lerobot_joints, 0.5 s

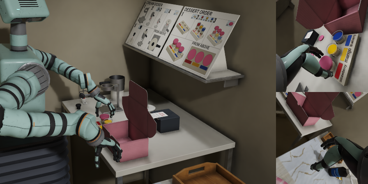R joints -65 68 39 140 78 -43 18, 223 -410 135, 0 0 -100, 97 23 0, 64, tips 12 1 105, 18 77 105, 3 77 105. L joints 48 60 -65 121 53 -64 66, 420 139 66, 0 0 -100, -85 53 0, 58, tips 13 -3 104, 18 -74 106, 3 -74 105. Torso joints 297. Base. Camera -151 -1417 765, 41 85 -33, 90 -44 1
{"right_j1.pos": -65.5, "right_j2.pos": 68.2, "right_j3.pos": 39.3, "right_j4.pos": 140.1, "right_j5.pos": 78.3, "right_j6.pos": -42.8, "right_j7.pos": 18.0, "right_grip.pos": 79, "right_thumb_x.pos": 12.5, "right_thumb_y.pos": 0.7, "right_thumb_z.pos": 104.5, "right_index_x.pos": 18.0, "right_index_y.pos": 77.1, "right_index_z.pos": 105.4, "right_middle_x.pos": 3.5, "right_middle_y.pos": 77.4, "right_middle_z.pos": 105.0, "left_j1.pos": 47.5, "left_j2.pos": 59.5, "left_j3.pos": -65.4, "left_j4.pos": 121.4, "left_j5.pos": 53.1, "left_j6.pos": -64.1, "left_j7.pos": 66.0, "left_grip.pos": 72, "left_thumb_x.pos": 12.7, "left_thumb_y.pos": -3.3, "left_thumb_z.pos": 104.4, "left_index_x.pos": 18.0, "left_index_y.pos": -73.8, "left_index_z.pos": 105.5, "left_middle_x.pos": 3.3, "left_middle_y.pos": -74.0, "left_middle_z.pos": 105.3, "t1.pos": 297.4, "forward.pos": 0.0, "left.pos": 0.0, "turn_left.pos": 0.0}

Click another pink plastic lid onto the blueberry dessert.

{"right_j1.pos": -65.4, "right_j2.pos": 68.2, "right_j3.pos": 39.3, "right_j4.pos": 140.0, "right_j5.pos": 78.2, "right_j6.pos": -42.8, "right_j7.pos": 18.0, "right_grip.pos": 79, "right_thumb_x.pos": 12.5, "right_thumb_y.pos": 1.5, "right_thumb_z.pos": 104.5, "right_index_x.pos": 18.0, "right_index_y.pos": 77.3, "right_index_z.pos": 105.4, "right_middle_x.pos": 3.4, "right_middle_y.pos": 77.2, "right_middle_z.pos": 105.0, "left_j1.pos": 52.7, "left_j2.pos": 59.4, "left_j3.pos": -65.0, "left_j4.pos": 120.2, "left_j5.pos": 59.7, "left_j6.pos": -63.7, "left_j7.pos": 60.5, "left_grip.pos": 77, "left_thumb_x.pos": 12.7, "left_thumb_y.pos": -1.9, "left_thumb_z.pos": 104.4, "left_index_x.pos": 18.0, "left_index_y.pos": -76.9, "left_index_z.pos": 105.5, "left_middle_x.pos": 3.3, "left_middle_y.pos": -77.1, "left_middle_z.pos": 105.3, "t1.pos": 297.4, "forward.pos": 0.0, "left.pos": 0.1, "turn_left.pos": 0.0}
